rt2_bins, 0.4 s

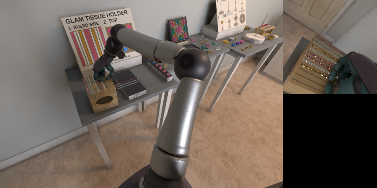R 567 -33 128, -1 -6 -100, 20 98 -6, 0, tips 17 35 107, 19 58 107, 7 43 74, -10 40 66, -21 39 59. Base. Camera 10 109 579, 59 -38 -71, -54 -84 0

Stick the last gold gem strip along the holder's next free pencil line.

0 128 116 144 130 126 97 255 128 129 128 128 128 128 128 128 128 128 128 128 128 128 128 128 128 128
